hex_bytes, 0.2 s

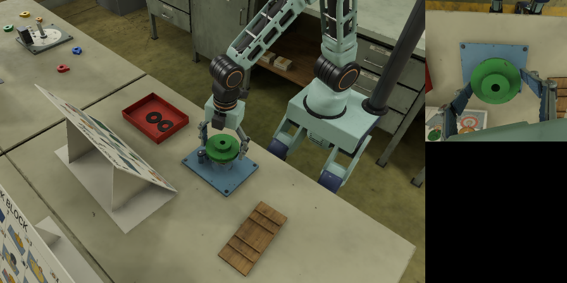R 34 745 649, -1 100 0, 90 1 -43, 113. Base. Camera 835, 0 74 67, 100 0 0

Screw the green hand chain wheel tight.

80080080080080530B2EE800800800
